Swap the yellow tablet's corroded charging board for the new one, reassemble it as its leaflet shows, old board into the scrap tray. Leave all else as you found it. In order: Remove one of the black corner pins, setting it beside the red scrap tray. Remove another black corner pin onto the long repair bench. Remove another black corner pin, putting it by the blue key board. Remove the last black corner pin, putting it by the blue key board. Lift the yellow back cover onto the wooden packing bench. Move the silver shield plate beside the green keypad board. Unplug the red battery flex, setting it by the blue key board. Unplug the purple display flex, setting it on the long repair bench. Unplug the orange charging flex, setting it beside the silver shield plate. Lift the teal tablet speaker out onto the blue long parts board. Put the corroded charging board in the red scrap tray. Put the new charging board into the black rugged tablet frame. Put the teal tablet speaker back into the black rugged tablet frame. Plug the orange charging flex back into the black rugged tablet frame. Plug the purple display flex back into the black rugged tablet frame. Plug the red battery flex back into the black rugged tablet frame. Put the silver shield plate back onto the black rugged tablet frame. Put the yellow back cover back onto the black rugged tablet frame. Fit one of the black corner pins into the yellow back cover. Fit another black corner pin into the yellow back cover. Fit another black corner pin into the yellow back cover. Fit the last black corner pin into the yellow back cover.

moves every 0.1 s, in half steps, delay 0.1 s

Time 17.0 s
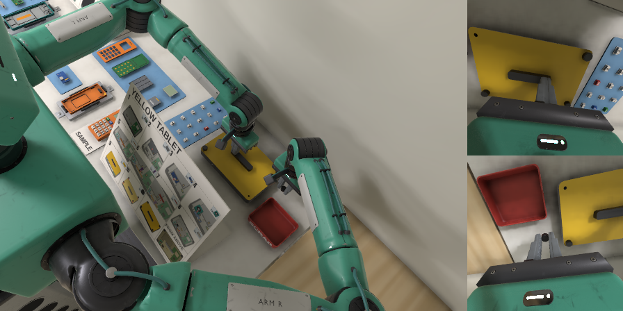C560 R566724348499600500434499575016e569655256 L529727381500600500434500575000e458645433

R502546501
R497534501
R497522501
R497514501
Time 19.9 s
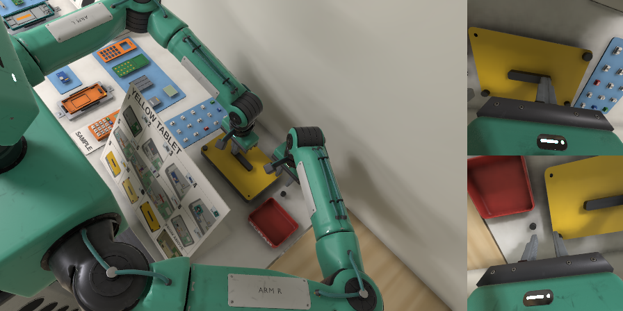C560 R564722361499600500434500575032e569657270 L529727381500600500434500575000e458645433

R494510525
hold
hold
hold
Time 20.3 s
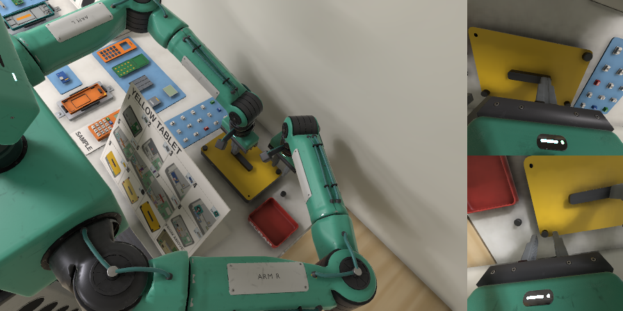C560 R563724365500600500434500575032e569658273 L529727381500600500434500575000e458645433

hold
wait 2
R499512502e499502509
R499524502e499502509
R499524502e499508506
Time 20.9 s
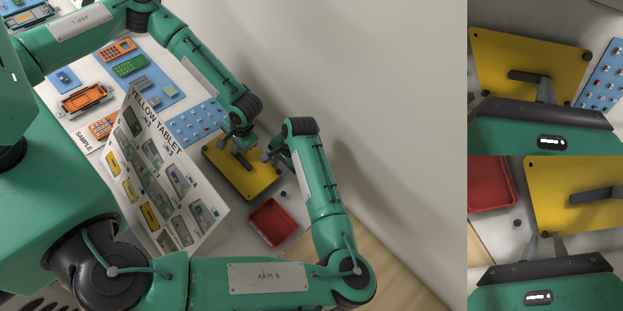C560 R563727365499600500434500575032e569658274 L529727381500600500434500575000e458645433

R500514500
R498506499
hold
hold
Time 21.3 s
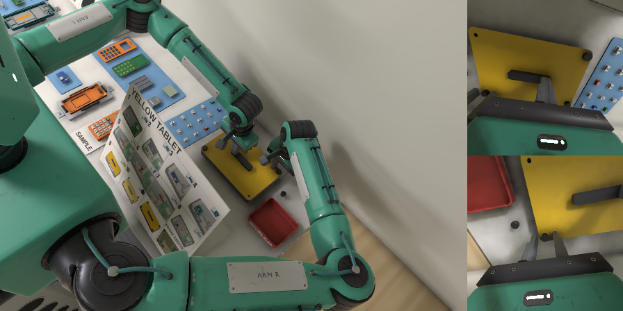C560 R563729365500600500434500575032e569659273 L529727381500600500434500575000e458645433

R499498502498500499468
hold
hold
hold
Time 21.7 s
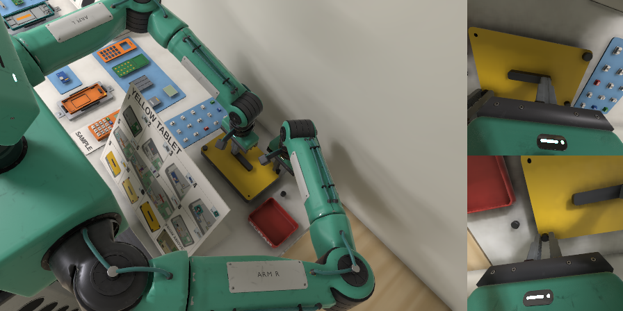C560 R563729365500600499434501575016e569659274 L529727381500600500434500575000e458645433

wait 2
R497494501
R497488501
R497480501
R497476501
R497480501
R500494500
